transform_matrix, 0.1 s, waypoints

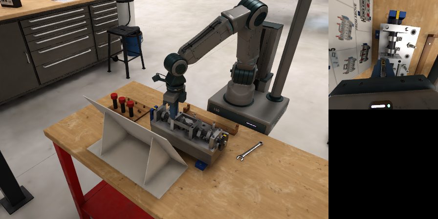R 536 -85 179, 0 -1 -100, -98 -21 0, 12. Base. Camera 1190 402 783, -63 -52 -58, -64 77 0
matrix: 0.211 -0.977 -0.003 0.536 -0.977 -0.211 -0.009 -0.085 0.008 0.005 -1.000 0.179; gripper: 0.012
base: 0.000 0.000 0.000

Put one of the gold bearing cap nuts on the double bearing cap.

matrix: 0.203 -0.979 -0.002 0.536 -0.979 -0.203 -0.009 -0.085 0.009 0.004 -1.000 0.171; gripper: 0.000
